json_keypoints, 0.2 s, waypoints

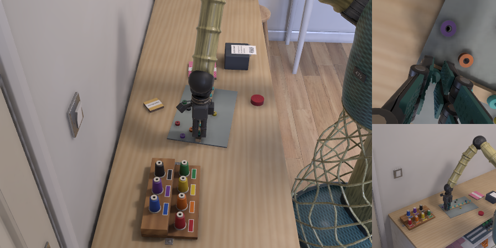R 671 -193 42, 0 0 -100, -36 -93 0, 13. Base. Camera 1066 863 1080, -23 -71 -67, -95 31 0
{"arm": {"points": [670.6, -193.0, 161.6, 677.0, -178.2, 41.6, 665.3, -208.6, 41.6]}, "base": [0.0, 0.0, 0.000]}

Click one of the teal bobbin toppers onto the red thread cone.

{"arm": {"points": [670.7, -193.1, 174.3, 675.0, -184.1, 54.2, 667.6, -203.3, 54.3]}}
